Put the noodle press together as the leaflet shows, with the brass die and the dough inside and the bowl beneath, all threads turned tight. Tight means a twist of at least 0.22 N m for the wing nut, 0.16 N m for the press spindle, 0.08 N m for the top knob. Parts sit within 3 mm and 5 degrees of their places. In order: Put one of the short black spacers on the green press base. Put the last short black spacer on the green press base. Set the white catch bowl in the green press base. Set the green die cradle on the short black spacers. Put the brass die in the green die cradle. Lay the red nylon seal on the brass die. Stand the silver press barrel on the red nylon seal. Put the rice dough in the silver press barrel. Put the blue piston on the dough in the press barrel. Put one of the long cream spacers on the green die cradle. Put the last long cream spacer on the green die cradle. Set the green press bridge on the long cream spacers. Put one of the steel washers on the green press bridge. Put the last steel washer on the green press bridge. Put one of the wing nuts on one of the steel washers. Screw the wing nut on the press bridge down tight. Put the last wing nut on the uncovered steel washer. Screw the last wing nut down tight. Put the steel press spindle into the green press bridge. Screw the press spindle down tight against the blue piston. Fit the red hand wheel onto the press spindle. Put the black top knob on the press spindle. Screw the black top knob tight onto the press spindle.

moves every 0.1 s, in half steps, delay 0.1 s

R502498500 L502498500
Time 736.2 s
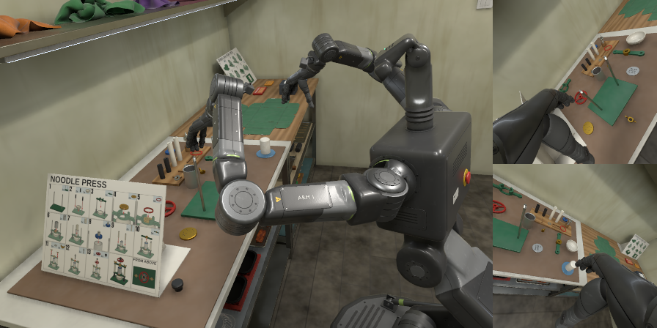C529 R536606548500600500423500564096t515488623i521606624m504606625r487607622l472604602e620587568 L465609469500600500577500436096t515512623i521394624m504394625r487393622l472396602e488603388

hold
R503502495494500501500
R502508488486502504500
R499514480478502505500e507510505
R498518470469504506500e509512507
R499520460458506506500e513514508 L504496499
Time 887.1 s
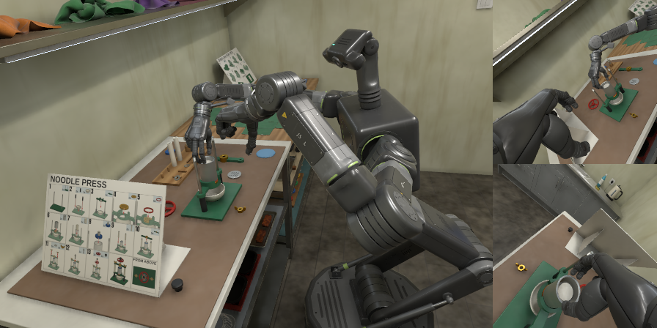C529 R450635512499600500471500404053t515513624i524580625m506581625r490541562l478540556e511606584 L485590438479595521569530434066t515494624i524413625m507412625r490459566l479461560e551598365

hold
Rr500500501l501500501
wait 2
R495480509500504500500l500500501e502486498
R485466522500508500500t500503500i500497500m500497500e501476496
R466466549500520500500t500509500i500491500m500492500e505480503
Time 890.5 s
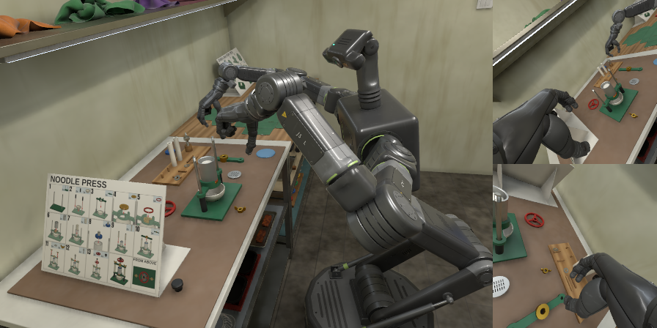C529 R449632586500600501406500465034t515523624i523572625m506572625r490540566l479539560e542605619 L485590438479596521569530434066t515494624i524413625m507412625r490459566l479461560e551599365

B496477528
B493464543
B492453555
B491444564
B491439570
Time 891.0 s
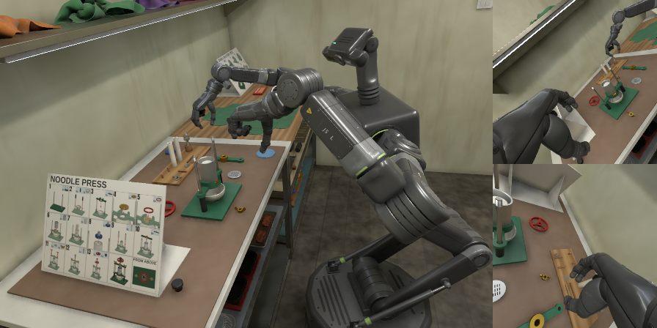C529 R442632581500600501411500454034t515523624i523572625m506572625r490540566l479539560e530605626 L496590439476595518576530443066t515494624i524413625m507412625r490459566l479461560e569598374

B490437574
B491437575
B491440572
R502498502 B492446564
B492453555
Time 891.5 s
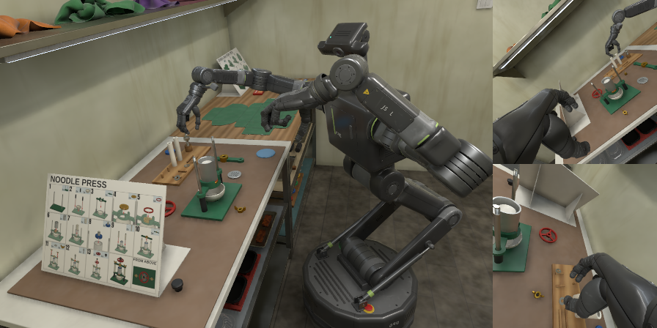C529 R428632571500600500427500432034t515523624i523572625m506572625r490540566l479539560e501605636 L517589448472595511589530465066t515494624i524413625m507412625r490459566l479461560e605599404

B493463543
B495474530
B498487515
hold
hold
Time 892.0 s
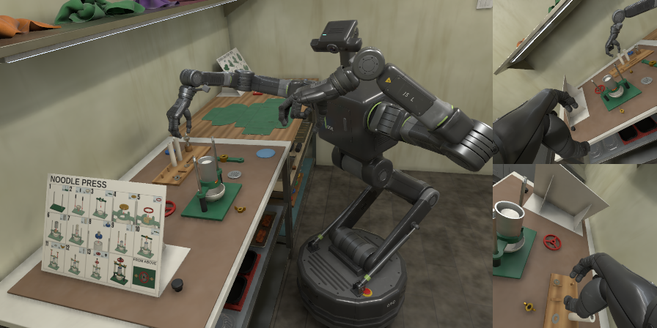C529 R421632564500600500437500422034t515523624i523572625m506572625r490540566l479539560e485605638 L527589455471596507593530478066t515494624i524413625m507412625r490459566l479461560e621599423

hold
hold
hold
hold
hold
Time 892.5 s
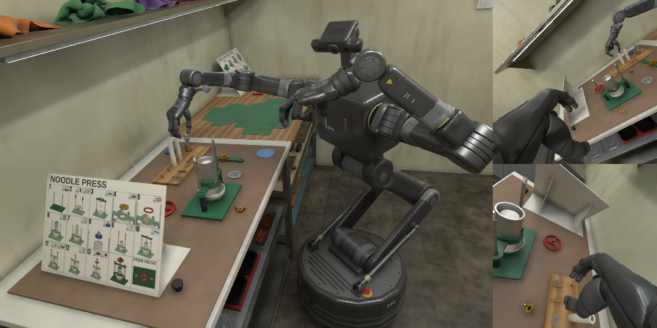C529 R421632563500600501437500422034t515523624i523572625m506572625r490540566l479539560e485605638 L527589454471596507593530478066t515494624i524413625m507412625r490459566l479461560e621599423

hold
R488502528500512500500
R474506558500526500500
R463512580500536500500
R461514582500536500500
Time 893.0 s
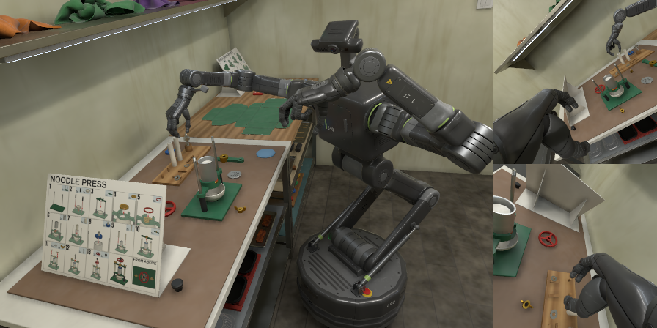C529 R419633569500600501430501428034t515523624i523572625m506572625r490540566l479539560e486606641 L527590454471595507593530478066t515494624i524413625m507412625r490459566l479461560e621599423

R459518584500538500500
R459520580500538502500
R459524580500538502500e510502517
R456526579500538500500
R456528579500540500500
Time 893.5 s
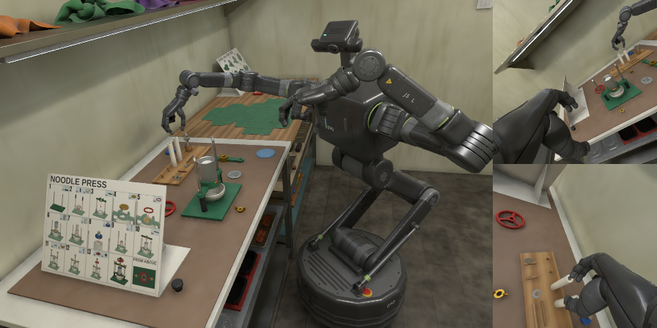C529 R407639590500600500410500456034t515523624i523572625m506572625r490540566l479539560e490608647 L527589454471596507593530478066t515494624i524413625m507412625r490459566l479461560e621598423

R458534576502538502500
R457538572502538502500
R459542570500538502500
R460548564500538502500
R458554564500538500500
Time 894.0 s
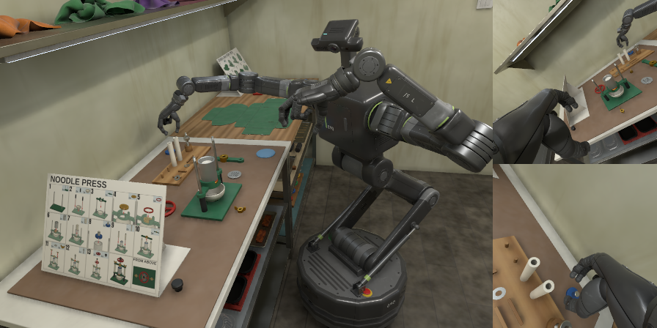C529 R396649609500600500401500489034t515523624i523572625m506572625r490540566l479539560e490610647 L527590454471596507593530478066t515494624i524413625m507412625r490459566l479461560e621598423

R460558558500538500500e480510472
R463562552500538502500
R471560538502534502500
R481554525502526502500
R492532513500514502500
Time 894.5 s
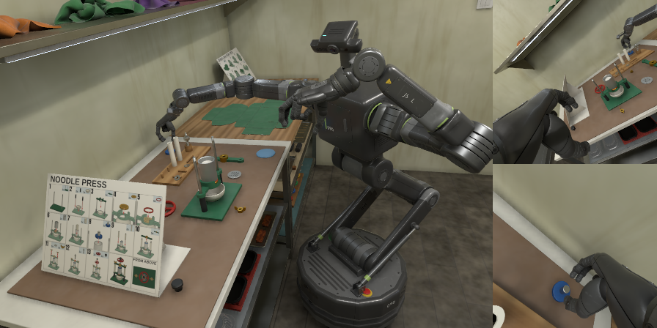C529 R385664623501600500402501522034t515523624i523572625m506572625r490540566l479539560e485614640 L527590454471596507593530478066t515494624i524413625m507412625r490459566l479461560e620599423

R499510506500506502500
hold
hold
hold
hold
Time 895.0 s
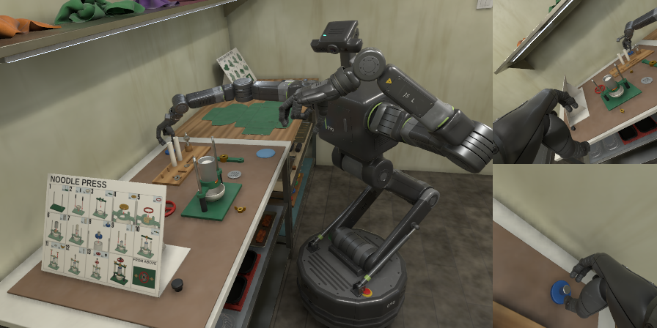C529 R384669625500600500404500529034t515523624i523572625m506572625r490540566l479539560e484616638 L527589454471596507593530478066t515494624i524413625m507412625r490459566l479461560e621599423

R504510497
R505522495
R506528497
R504524499
R502514502
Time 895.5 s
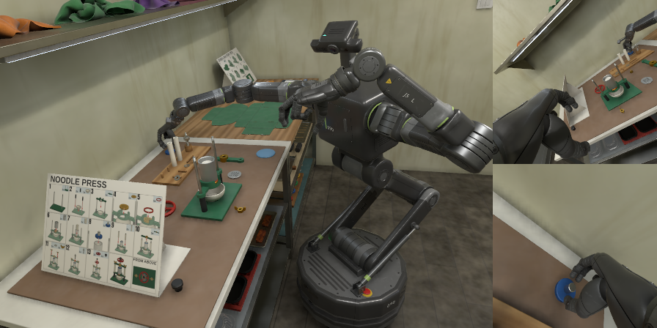C529 R384674625500600500404500529034t515523624i523572625m506572625r490540566l479539560e484618638 L527589454471596507593530478066t515494624i524413625m507412625r490459566l479461560e620599423

hold
hold
Rt500502500i500498500m500498500
Rt500504500i500496500m500496500
hold
Rt500503500i500496500m500496500
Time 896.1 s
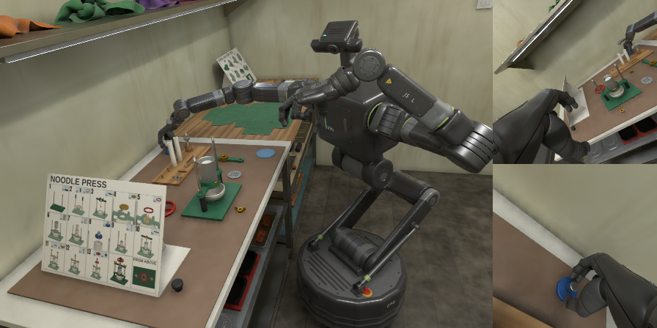C529 R384675625500600500404500529029t515525624i523569625m506569625r490540566l479539560e484619638 L527589454471596507593530478066t515494624i524413625m507412625r490459566l479461560e620599423

Rt500503500i500496500m500496500
Ri500496500m500496500
Rt500503500i500496500m500496500
Rt500503500i500496500m500496500
Rt500503500i500496500m500496500
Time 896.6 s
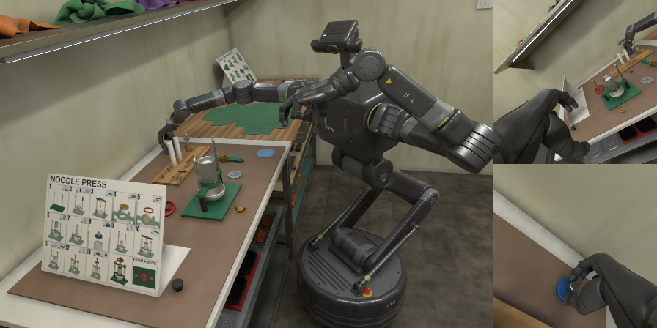C529 R384675625500600500404500529019t516529624i523563625m506563625r490540566l479539560e484619638 L527589454471596507593530478066t515494624i524413625m507412625r490459566l479461560e620599423

Rt499503500i500496500m500496500
Rt499503500i500496500m500496500
Rt500501500i500495500m500495500
Rt500502500i500499500m500499500
Rt501507498i500498499m500498498r500500498l500500499
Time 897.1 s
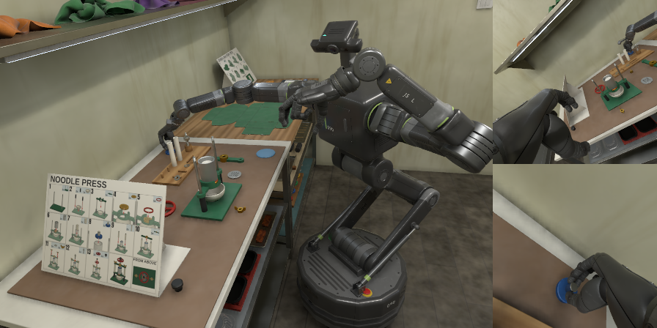C529 R384675625500600500404500529013t515531624i524558626m506558626r490540566l479539560e484619638 L527589454471596507593530478066t515494624i524413625m507412625r490459566l479461560e620599423

Rt501512496i499497498m500497497r500500497l501500497
Ri499496498
Rt501511497i499494498m500494498r500500497l501501497
Rr500500497
Rr500500497l500500498
Rr500500497l500500498
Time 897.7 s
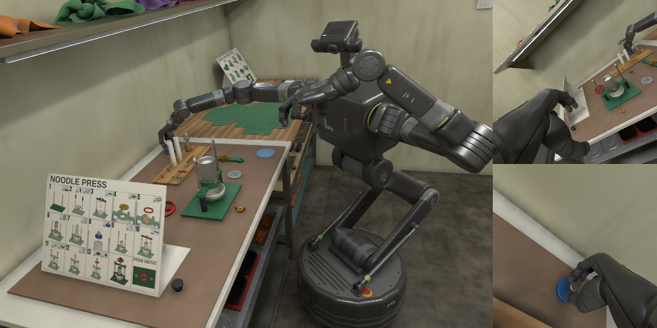C529 R384675625500600500404500529011t515533624i524558625m507559625r490540562l479540556e484619638 L527589454471596507593530478066t515494624i524413625m507412625r490459566l479461560e620599423

hold
Rm499495498r500501497l500501498
R501484496
R501464492
R499438476r499501498l500501498
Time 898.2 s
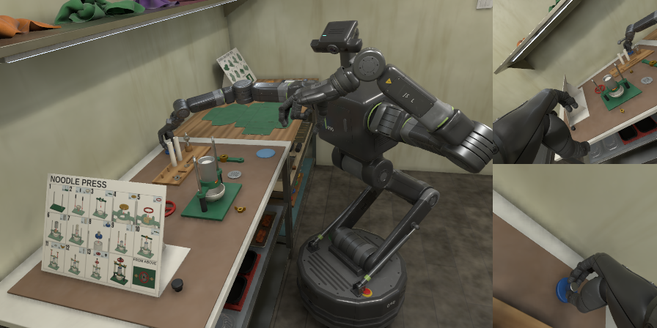C529 R384674624500600500404500529011t515533624i524558625m506558625r490541558l479541553e484618638 L527589454471596507593530478066t515494624i524413625m507412625r490459566l479461560e620599423

R498418458
R499408437e486460470
R504408429e487456467
R511412422500494500500
R519416417500486500500
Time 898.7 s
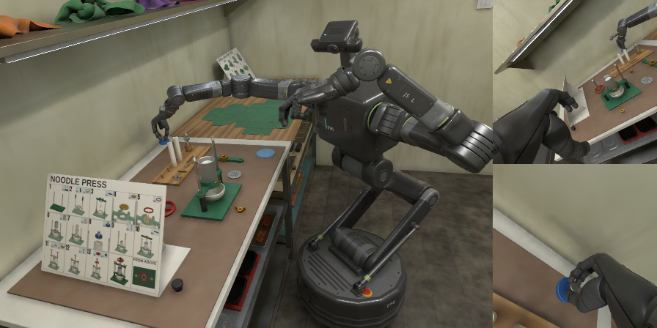C529 R384653611500600500404500528010t515533624i524558625m506558625r490542556l478541551e482610634 L527589454471596507593530478066t515494624i524413625m507412625r490459566l479461560e621598423

R526424414500480500500
R534434411500476500500
R544444409500476498500
R552450406500474498500e503476494
R558458405500474500500e503476495
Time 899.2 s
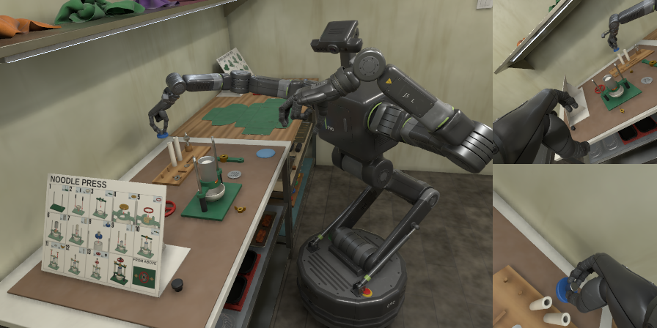C529 R392637588500600500400500510010t515533624i524558625m506558625r490542556l478541551e481604630 L527590454471596507593530478066t515494624i524413625m507412625r490459566l479461560e621599423

R560464407500474500500
R564470408500476498500
R566476410500476498500
R570480410500474500500
R572482407498474500500e498488484
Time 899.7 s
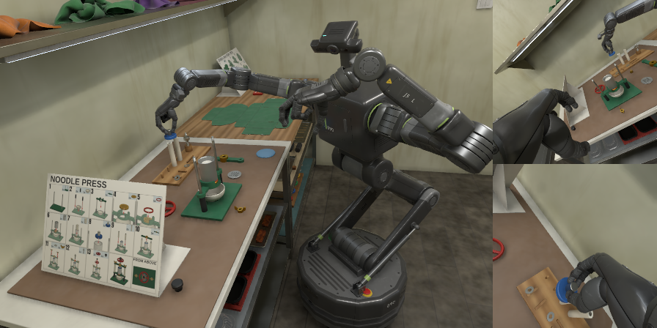C529 R408629564500600501401500487010t515533624i524558625m506558625r490542556l478541551e481599627 L527589454471596507593530478066t515494624i524413625m507412625r490459566l479461560e620599423

R572484409498474498500e497484478
R571486412500474498500
R571488412500476500500
R573490411500476500500
R573490411500476500500e494484458
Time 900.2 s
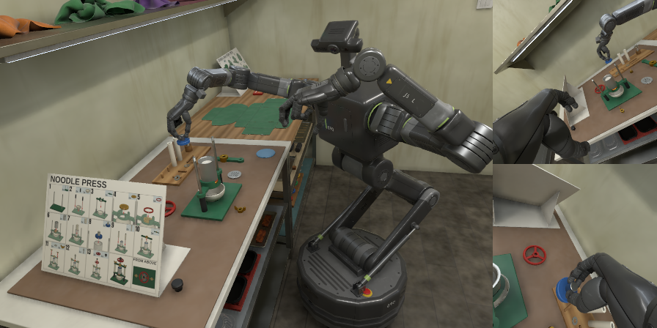C529 R427626540500600500406500465010t515533624i524558625m506558625r490542556l478541551e480596621 L527590454471596507593530478066t515494624i524413625m507412625r490459566l479461560e621599423

R573492411500478498500
R573494411498484498500
R573500411
R561506427
R544516450
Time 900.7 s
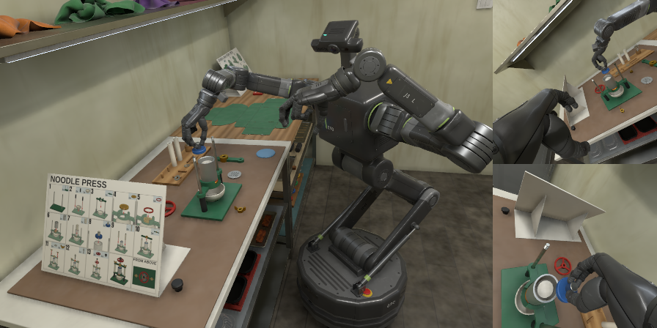C529 R446625517500600500412500452010t515533624i524558625m506558625r490542556l478541551e479593608 L527590454471596507593530478066t515494624i524413625m507412625r490459566l479461560e621598423

R525520474e499500478
hold
R502500502
hold
hold
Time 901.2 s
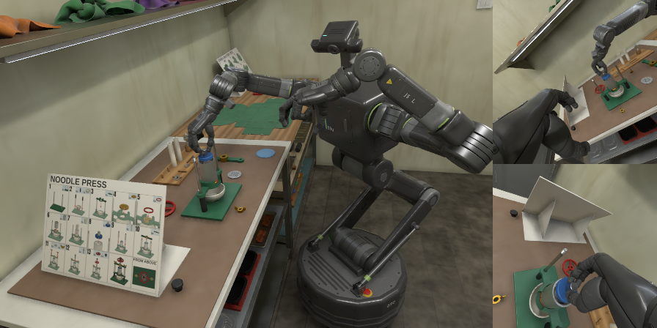C529 R450629511500600500412500453010t515533624i524558625m506558625r490542556l478541551e478593602 L527589454471595507593530478066t515494624i524413625m507412625r490459566l479461560e620599423

hold
hold
hold
R499498504
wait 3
R501500504
R501504506500500502500
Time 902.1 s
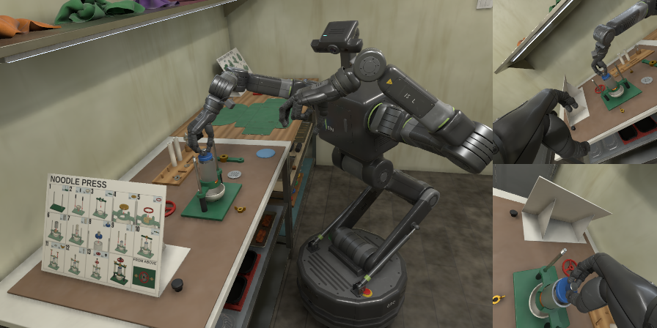C529 R450629511500600500412500452010t515533624i524558625m506558625r490542556l478541551e478593602 L527590454471595507593530478066t515494624i524413625m507412625r490459566l479461560e621599423

R503508506
R503510504
R503510504
R501510504
R501508504
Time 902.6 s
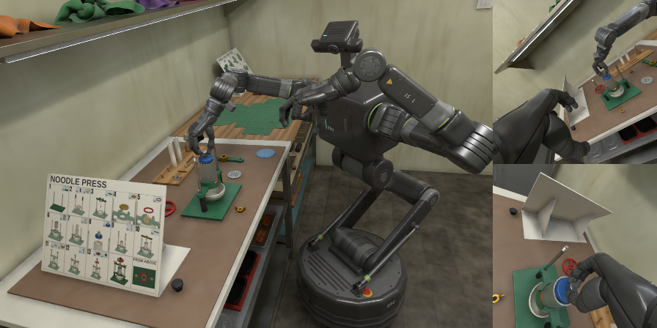C529 R450631512500600500412500452010t515533624i524558625m506558625r490542556l478541551e478594603 L527590454471595507593530478066t515494624i524413625m507412625r490459566l479461560e621599423

R501508504
R502508502
R502508502
hold
hold
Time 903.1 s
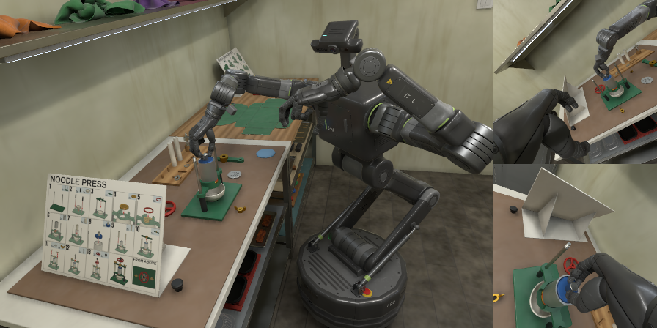C529 R450634512500600500412500452010t515533624i524558625m506558625r490542556l478541551e478596603 L527590454471595507593530478066t515494624i524413625m507412625r490459566l479461560e621599423

R501500504t500509497m500496498r500501500
Rt500504499i499498499m500498499
Rt500499500i500501500m500501500r500499500
R500498502r500499500
Rt500499500i500502500m500502500
Rt500498500i500502500m500502500
Rt500496500i500504500m500504500
Rt500492500i500508500m500508500r500500503l500500503
Rt500495500r500499503l500499503
